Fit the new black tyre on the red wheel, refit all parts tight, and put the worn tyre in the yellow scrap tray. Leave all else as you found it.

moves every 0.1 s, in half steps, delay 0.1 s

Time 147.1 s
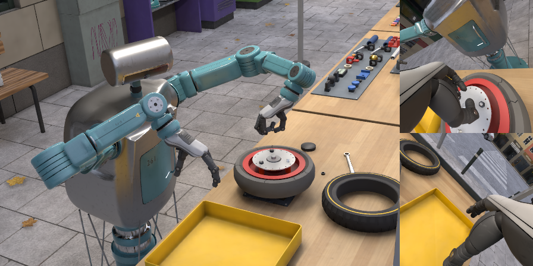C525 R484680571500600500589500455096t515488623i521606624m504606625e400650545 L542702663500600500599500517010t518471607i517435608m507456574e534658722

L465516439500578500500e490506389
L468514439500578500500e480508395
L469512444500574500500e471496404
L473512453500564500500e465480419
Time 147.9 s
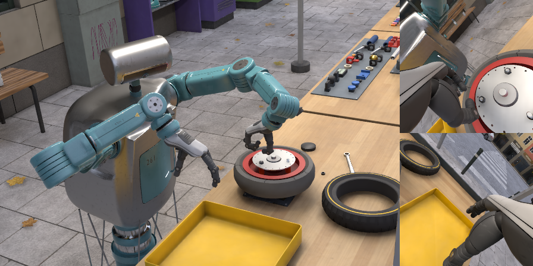C525 R483680571500600500589500455096t515488623i521606624m504606625e400650545 L531707645500600500577500436010t518471607i517435608m507456574e526656691

L500500500
hold
hold
hold
L501508503500506500500t500499499i500501500
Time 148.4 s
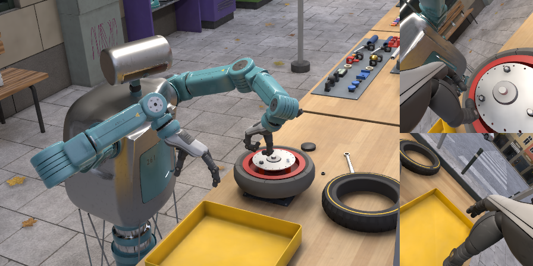C525 R483680571500600500589500455096t515488623i521606624m504606625e400650545 L531707645500600500577500436010t518471607i517435608m507456574e526657691

L503518506500512500500t500497499i501503499m500500498
L504528509500518500500t500500499i500501500m499500500
L506534510500520500500t500498499i500503499m500500499
L505532507500514500500t500501501i500500501m500500501
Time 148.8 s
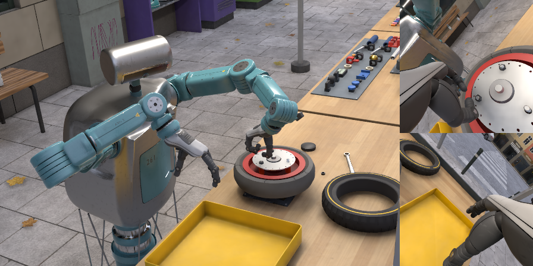C525 R483680571500600500589500455096t515488623i521606624m504606625e400650545 L532712646500600500570500429008t518470606i518436607m506457573e527659691

L503528504500508500500t500501501
L499524502
L500518500
L500510500
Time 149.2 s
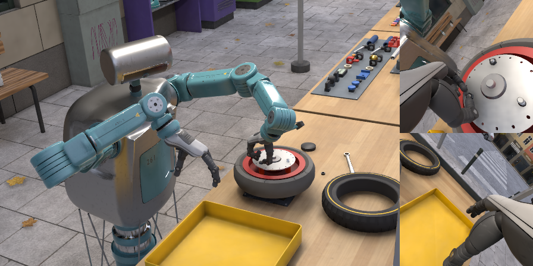C525 R483680571500600500589500455096t515488623i521606624m504606625e400650545 L532718647500600500566500425009t518470607i518436608m506457574e528662692

L500504500
hold
Li499499500
Lt500497500i500502500
Lt500495500i500505500
hold
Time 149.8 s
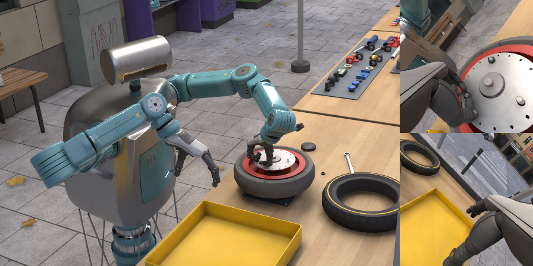C525 R483680571500600500589500455096t515488623i521606624m504606625e400650545 L532718647500600500566500425006t518468607i518438607m506457574e528662692

Lt500499500i501505501
Lt500502500i501505501
Li500502500
Lt500498499i500501499
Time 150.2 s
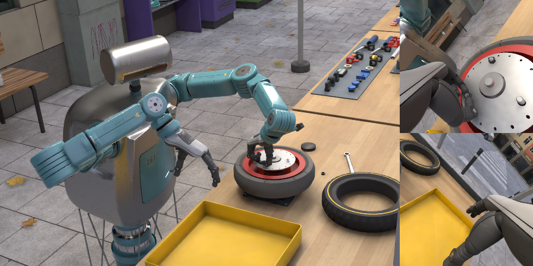C525 R483680571500600500589500455096t515488623i521606624m504606625e400650545 L532718647500600500566500425004t518469607i519443608m506457574e528662692

Lt500495498i500502498m500500497
hold
Li501504498m500500497
Lm500500497
L500502500500498500500t500497499m500500497
L500502500500494500500m500500497
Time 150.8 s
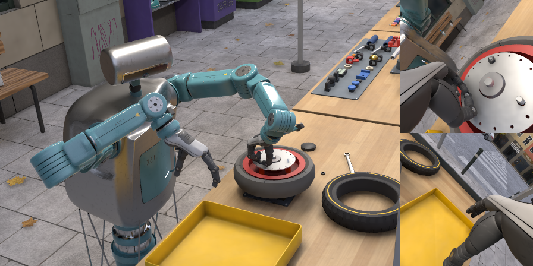C525 R483680571500600500589500455096t515488623i521606624m504606625e400650545 L532718647500600500566500425002t518467606i519443607m507456570e528662692

L500502500500484500500
L501502498500472500500m500500497e503498511
L503502499500438500500
L503502499498402499500e523496558
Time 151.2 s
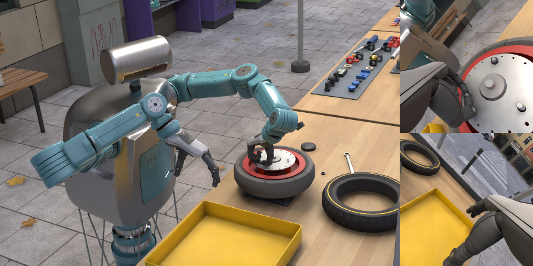C525 R483681571500600500589500455096t515488623i521606624m504606625e400651545 L532718647500600500578500437002t518467606i519443607m507456566e529662694

L503502499500386500500m500500497
L504502500500382500500
L504502500500382500500
L504502500499382502500t501497498i500504499m500499499
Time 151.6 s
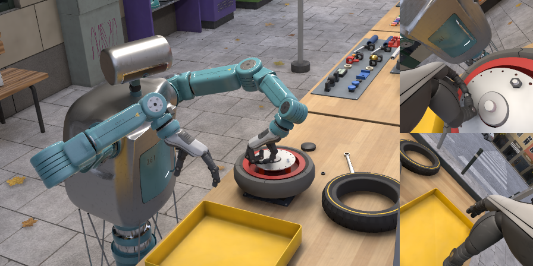C525 R483680571500600500589500455096t515488623i521606624m504606625e400650545 L533718646501600500599499514002t517467606i519442607m507456563e534661714

L505502503499382502500
L505502503500382500500e486460600
L503502504500386500500
L503502504497392501500e463420550
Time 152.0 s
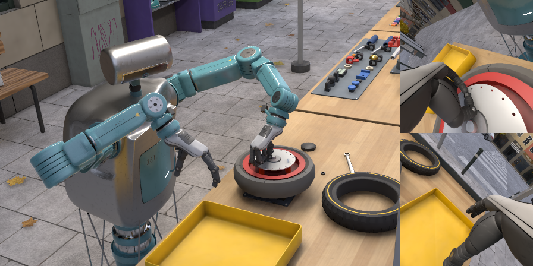C525 R483680571500600500589500455096t515488623i521606624m504606625e400650545 L534718646501600501554499584002t518466606i518442608m507455563e532653733

L501502503497416501500
L501502503500442500500
L499502502500458500500
L499502502500462500500
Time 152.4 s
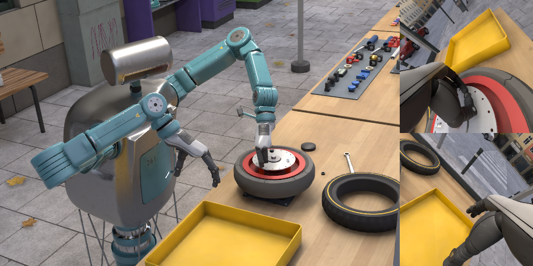C525 R483680571500600500589500455096t515488623i521606624m504606625e401651545 L534718647500600500502500600002t518466606i518442608m507455563e524638734

L501502503500464500500e461436463
L500502504500464500500e472458473
L498502504500462500500e482476483
L498502504502460501500e486484488
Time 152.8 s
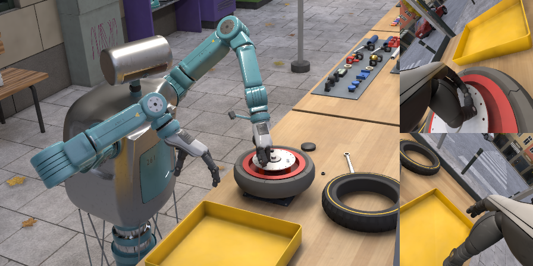C525 R483680571500600500589500455096t515488623i521606624m504606625e400651545 L534718647500600499475500597002t518466606i518442608m507455563e518628729

L498502504502458501500e498498495
L499502502500458500500e513516505
L499502502500458500500e522528510
L499502502501452498500e527534506
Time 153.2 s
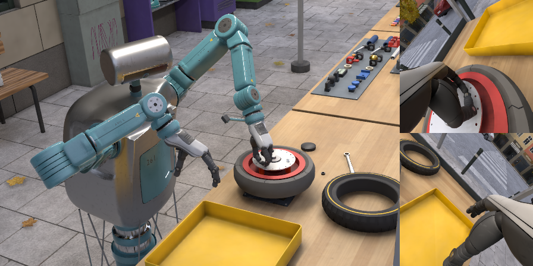C525 R483680571500600500589500455096t515488623i521606624m504606625e400651545 L534718647499600500447500585002t518466606i518442608m507455563e519630729

L499502502501426498500e536546485
L498502504500398500500t500498499i501506497e528536449
L498502504500386500500
L496502503502384501500
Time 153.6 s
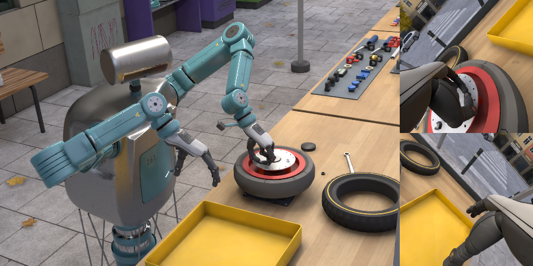C525 R483681571500600500589500455096t515488623i521606624m504606625e400651545 L534718648499600499409500541002t518466606i518442608m507455563e524636719

L496500503503382499500
L497500501501382498500e491522401
L496500500500382500500
L496500500500390500500
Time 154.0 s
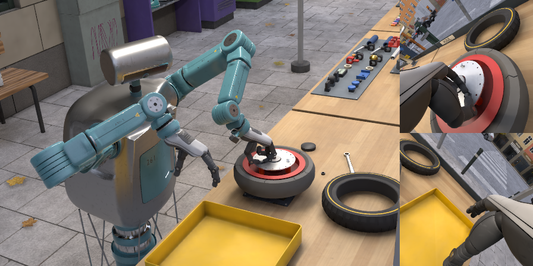C525 R483680571500600500589500455096t515488623i521606624m504606625e400651545 L533718648500600499410500457002t518466606i518442608m507455563e522639700

L496500500502432501500
L498500499502476501500
L500500500500496500500
hold
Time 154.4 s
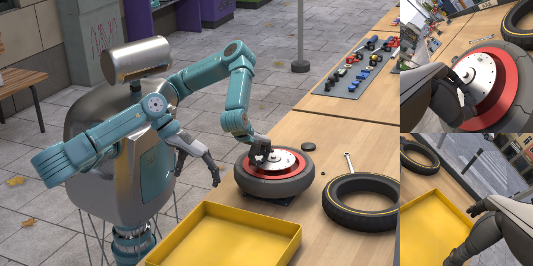C525 R483680571500600500589500455096t515488623i521606624m504606625e400651545 L533718648500600500435500424002t518466606i518443608m507455563e521642694

hold
L500500500500504500500t500499500i501504498
L500500500500512500500i500501499
L502500501500552500500t500501500i500499500
